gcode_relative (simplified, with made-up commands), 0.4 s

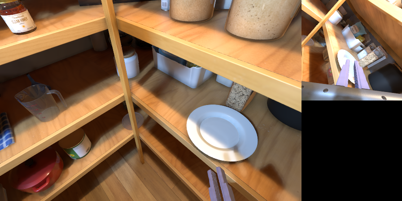R 384 -550 131, 98 -5 -19, 9 -74 67, 14. Camera 227 -410 565, 70 8 -71, 6 -100 -6

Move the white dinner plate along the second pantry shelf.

G91 G1 X16.9 Y-8.2 Z-34.7 A-15.7 B2.0 C-3.1 S14.2
